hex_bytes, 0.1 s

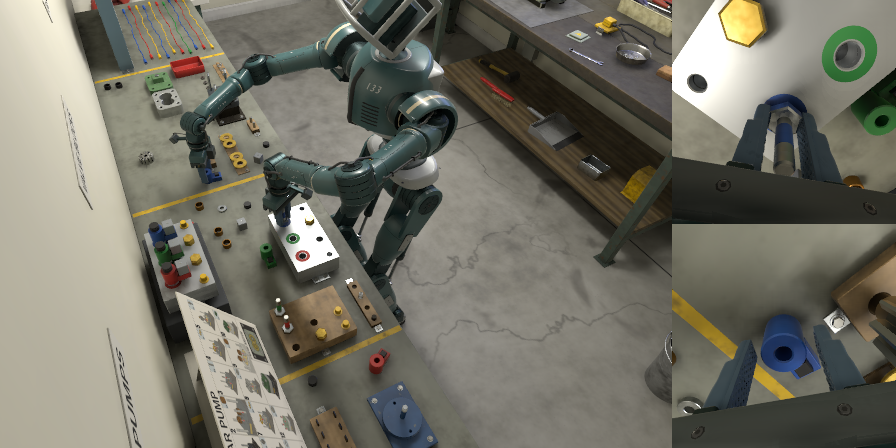R -433 1126 1218, 0 100 0, 3 0 100, 52. L -151 1087 979, 0 100 0, -55 0 -84, 26. Base. Camera 1160, 1 75 66, 100 -1 0

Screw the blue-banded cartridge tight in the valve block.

8008008008008008008678008008008048027F5A6F800800800
